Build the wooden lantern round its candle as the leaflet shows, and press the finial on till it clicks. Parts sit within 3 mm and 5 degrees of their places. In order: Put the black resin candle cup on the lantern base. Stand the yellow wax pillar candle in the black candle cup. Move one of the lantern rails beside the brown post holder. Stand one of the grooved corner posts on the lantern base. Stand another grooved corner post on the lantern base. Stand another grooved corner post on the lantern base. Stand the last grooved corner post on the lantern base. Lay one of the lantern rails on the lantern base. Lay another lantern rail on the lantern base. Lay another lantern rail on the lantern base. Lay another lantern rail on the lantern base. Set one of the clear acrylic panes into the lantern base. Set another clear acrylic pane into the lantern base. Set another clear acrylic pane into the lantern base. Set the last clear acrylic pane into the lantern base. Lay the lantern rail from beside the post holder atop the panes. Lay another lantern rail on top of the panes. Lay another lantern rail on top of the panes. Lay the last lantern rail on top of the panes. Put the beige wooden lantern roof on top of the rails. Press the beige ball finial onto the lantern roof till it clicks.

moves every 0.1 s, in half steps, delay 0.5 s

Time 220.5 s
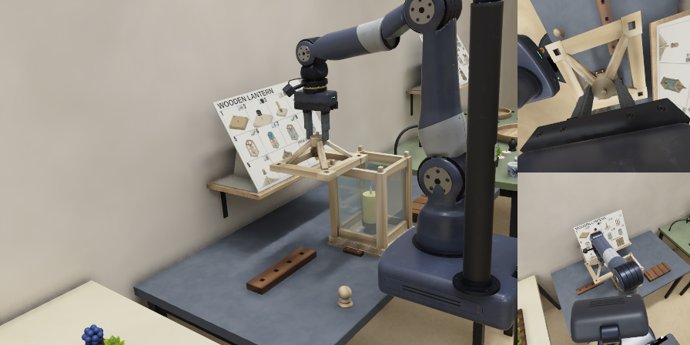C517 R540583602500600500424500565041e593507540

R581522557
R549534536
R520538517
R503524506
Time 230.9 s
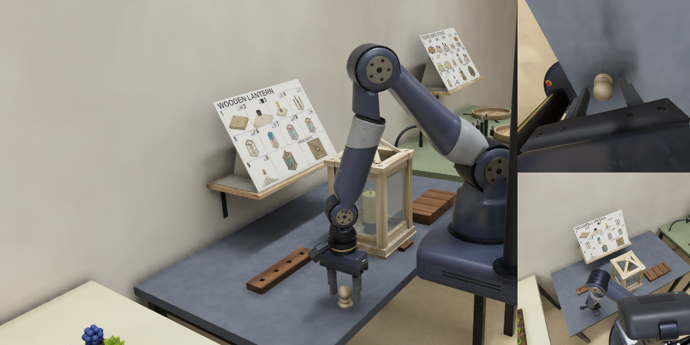C517 R537675537500600500424500565057e558535539

R502498501500500500460
R500498500500500500462
hold
hold
hold
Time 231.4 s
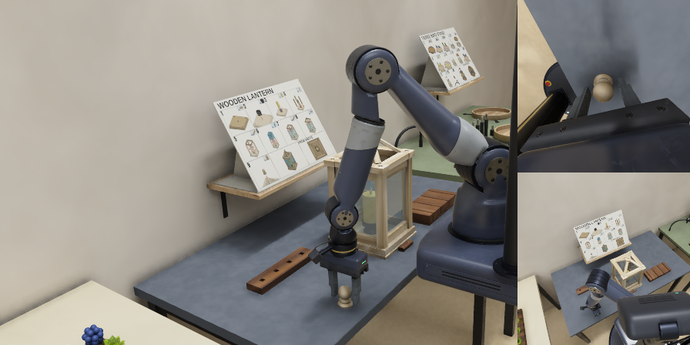C517 R537675537500600500424500565043e558535539

R502476501
R504450505
R510424521
R516408542
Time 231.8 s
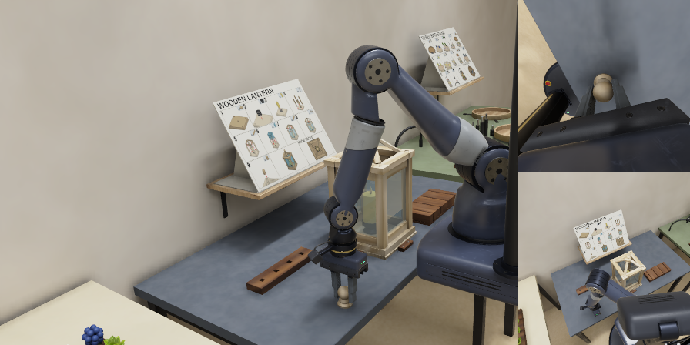C517 R537675537500600501424500565032e558535539

R524402562
R530402576
R530406581
R533408584
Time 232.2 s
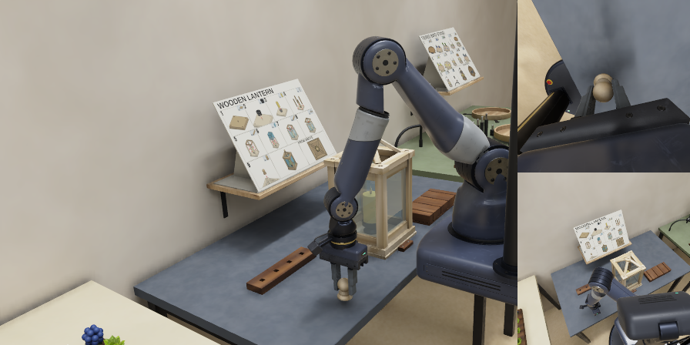C517 R538663540500600500424500565032e566527541

R533410584
R533408584
R533408584
R531410584
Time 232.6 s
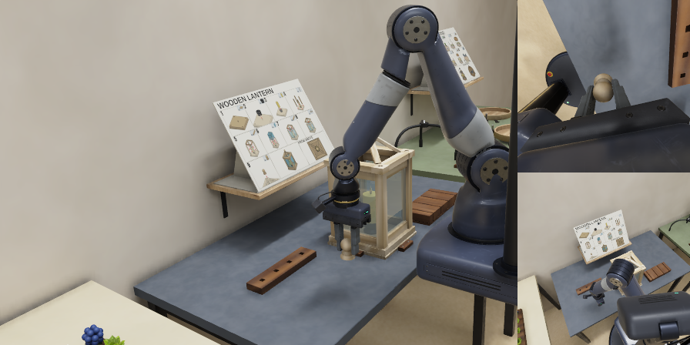C517 R544641557500600500424500565032e588514550

R532408586
R532410586
R533410589
R535414590
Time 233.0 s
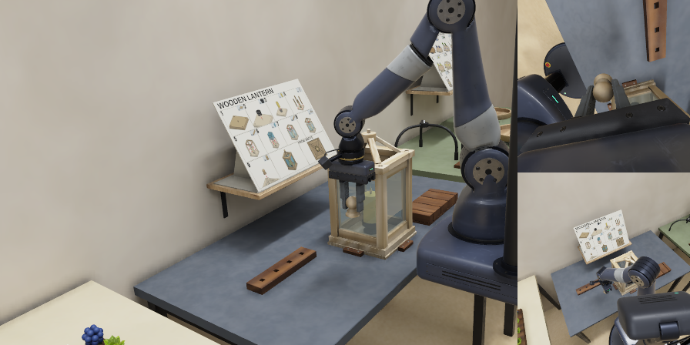C517 R552621575500600500424500565032e608508551

R536416591
R536418593
R536422591
R537426589
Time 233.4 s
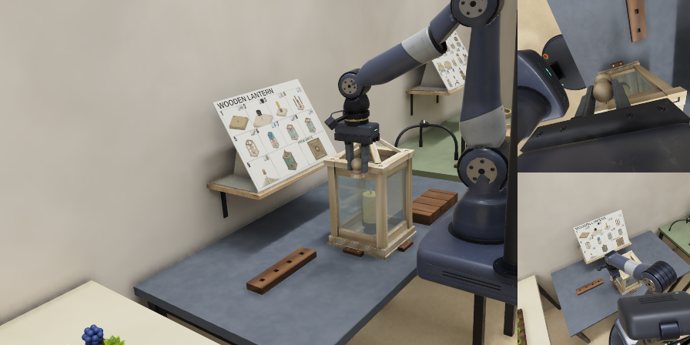C517 R559601594500600500424500565032e619506549

R532452577
R524480562
R513510536
R506528514
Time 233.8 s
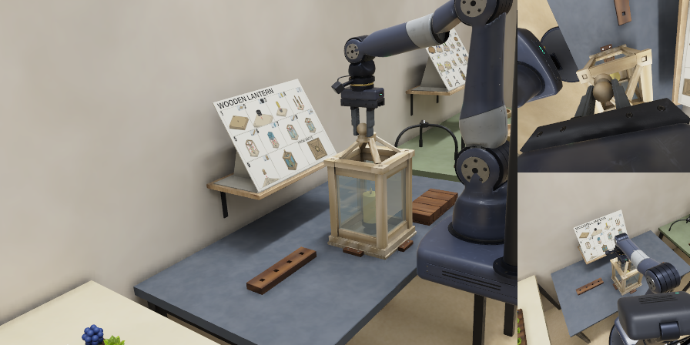C517 R566585611500600500424500565032e620506550

R502522505
hold
R500500500
hold
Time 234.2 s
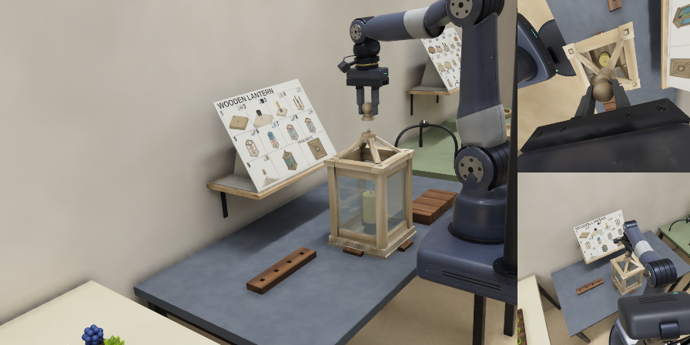C517 R572580624501600500424500565032e617507555

hold
R500508500
R500518500
R500522500
R500518500
R500516500
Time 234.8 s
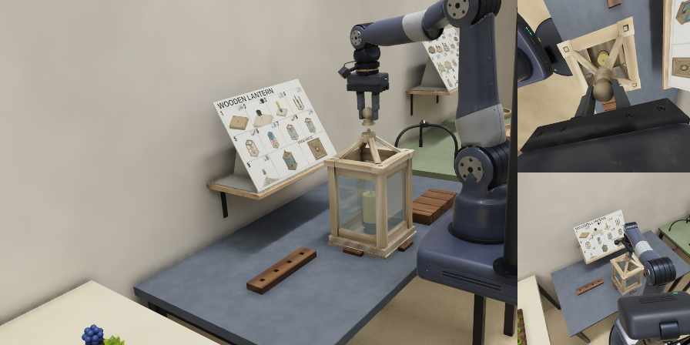C517 R572583624501600501424500565032e617507556

R502518501
R503518499
R501516498
R501520498
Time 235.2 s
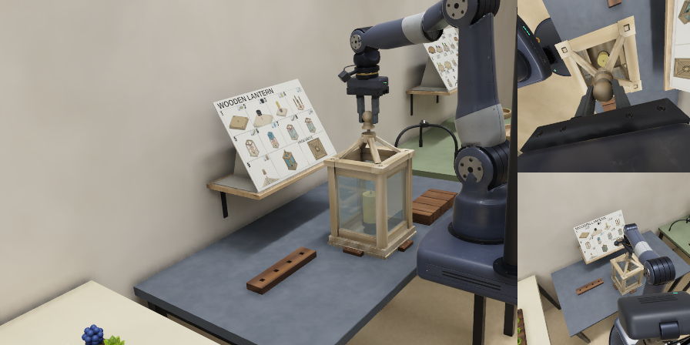C517 R571587624501600501424500565032e616507557

R502526501
hold
hold
hold
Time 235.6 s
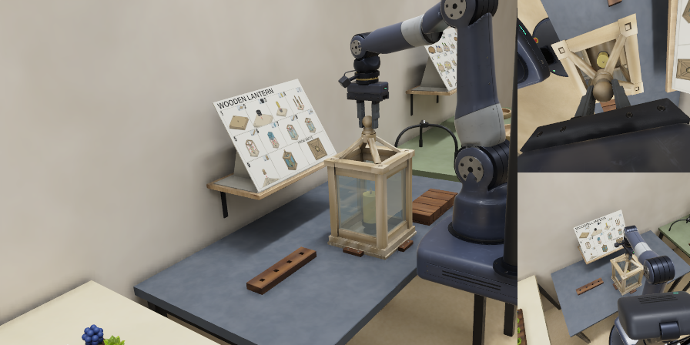C517 R571589624500600501424500565032e616507557

R501510498
R501502498
R503496499
R503490499
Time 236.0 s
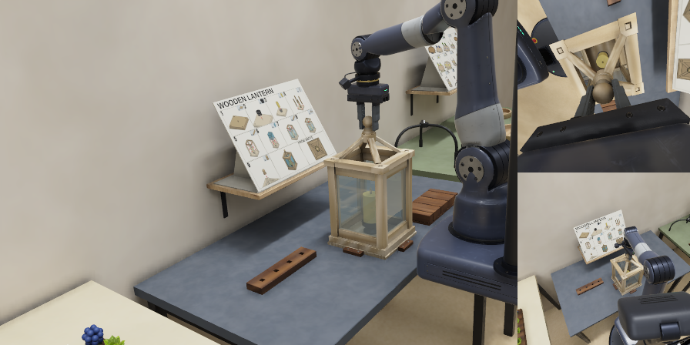C517 R572591625500600501424499565032e616507558

hold
hold
hold
hold
R500498500
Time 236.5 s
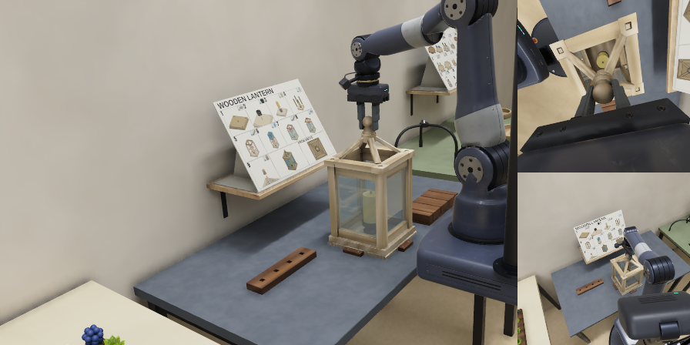C517 R572590624501600501424500565032e616508557

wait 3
R502504501
R502508501
R500506500
hold
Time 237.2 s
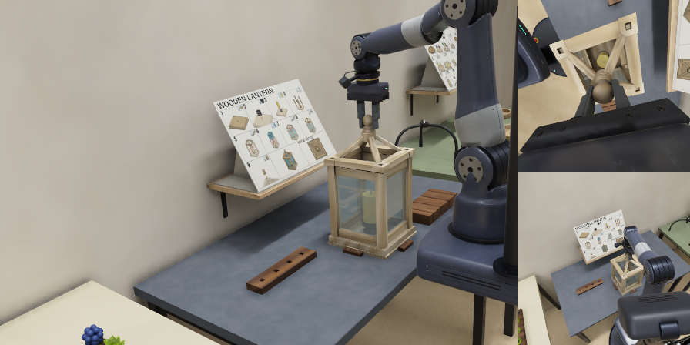C517 R572590624501600501424500565032e616507558

hold
R503502499500500500513
hold
hold
hold
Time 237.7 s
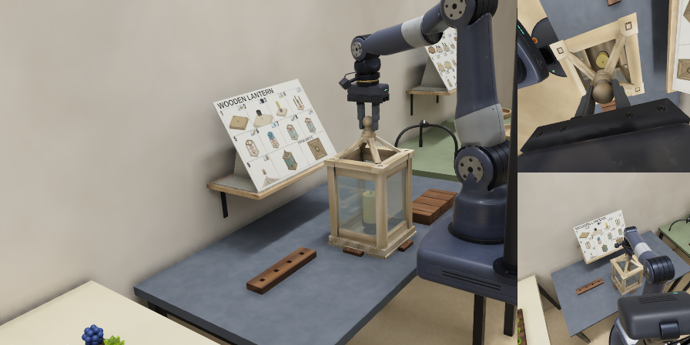C517 R571591625500600501424500565032e616507558

hold
hold
R500478500
R500452500
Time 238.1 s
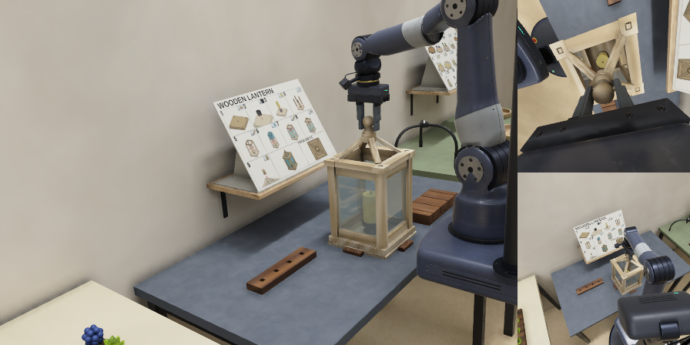C517 R572591625500600501424499565045e616507558

R500426500
R501412498
R501420498
R502442501
R502472501
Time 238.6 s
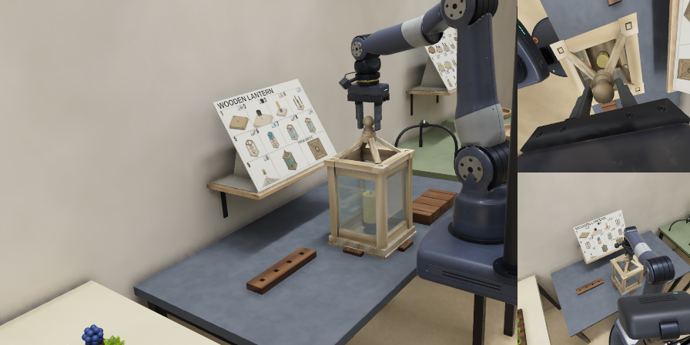C517 R572587625500600501424500565045e617507556

hold
R500500500
hold
hold
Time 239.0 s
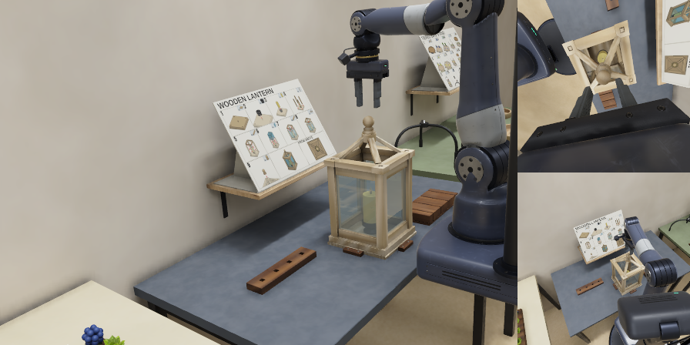C517 R572570624500600501424499565045e618507554

hold
hold
hold
hold
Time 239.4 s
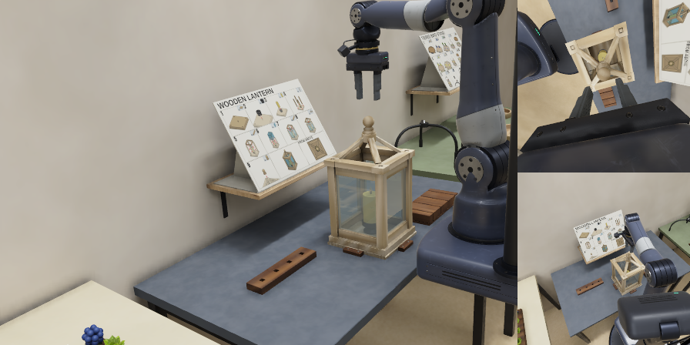C517 R572568624500600501424500565045e618507554

hold
hold
hold
hold
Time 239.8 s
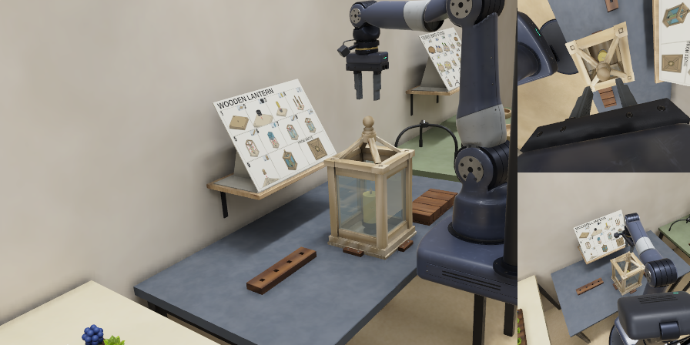C517 R572568624500600501424500565045e618507554

hold
hold
hold
hold
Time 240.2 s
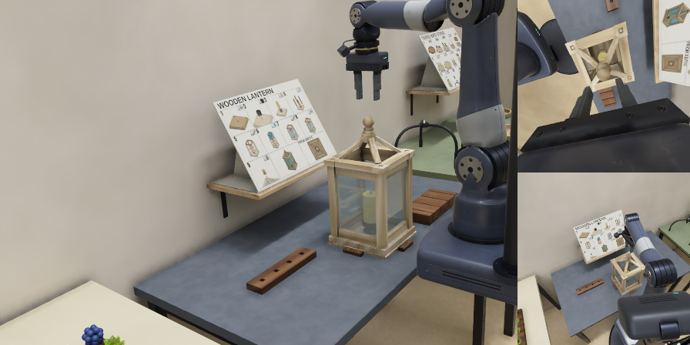C517 R572568624500600501424500565045e618507554

done
